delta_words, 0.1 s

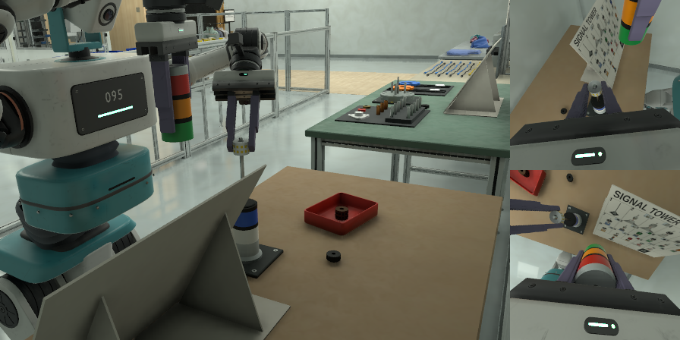R -144 176 786, 0 100 0, -30 0 -95, 54. L -37 248 877, -7 71 -70, -100 0 9, 31. Base. Camera 1265, -1 33 95, 100 4 0

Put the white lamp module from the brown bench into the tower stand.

R up 1 close 10 L right 1 down 40 tipaway 0 close 4 B500500500
